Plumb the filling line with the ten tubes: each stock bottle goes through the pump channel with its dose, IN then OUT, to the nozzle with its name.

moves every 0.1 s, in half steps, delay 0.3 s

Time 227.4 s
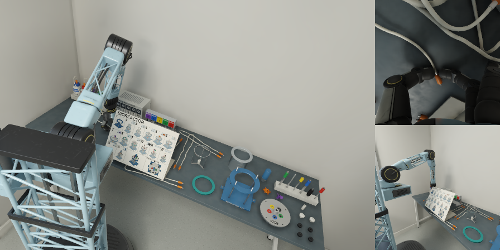C538 R419799584506600502598493521007t500483658i530619662m500513661r470625657e437626540

R502504498t500499500m500499499
Rt500500499i500504496m500494497r500499501
Rt500503498i500501499m500490495r500495504
Rt500505498i500497503m500487494r500492506
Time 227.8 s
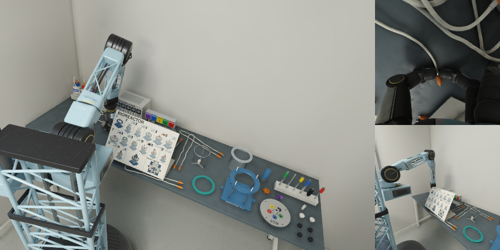C538 R419799584506600502598493521003t500487657i530619662m500513661r470625657e437626540

Rt500505498i500494504m500489494r500493506
Rt500505498i500494504r500492506
Ri500494504r500492506
R502498500t500510495i500492505m500484490r500492506
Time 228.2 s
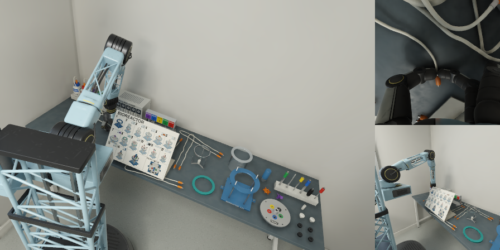C538 R419800584507600502598493521000t500487656i530616664m500510659r470619662e437626540

R502486500t500516490m500474481r500492505
R500468500t500520487i500493504m500469476r500492505
R500450500t500519488i500494504m500472479r500495503
R500450500t500517489i500495503m500474482r500495503
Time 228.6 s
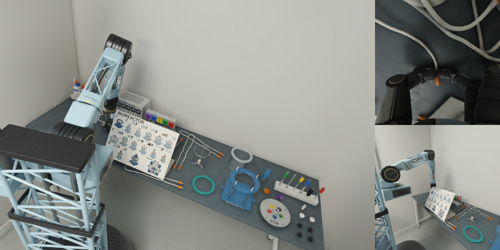C538 R419799584507600502598493520000t500488656i530610669m500509659r470611668e437626540

R500470500t500515491m500477485r500497501
Rt500513492i500501499m500479487r500499500
Rt500511494m500482490
Rt500509495i500504497m500486492r500504498
